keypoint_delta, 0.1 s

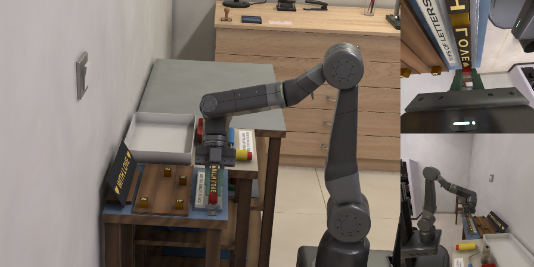R 72 858 1622, -2 84 -55, 100 0 -4, 21. Base. Camera 1711, 2 39 92, 100 -4 0

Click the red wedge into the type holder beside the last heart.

R500500499484500503514501502 B500500500
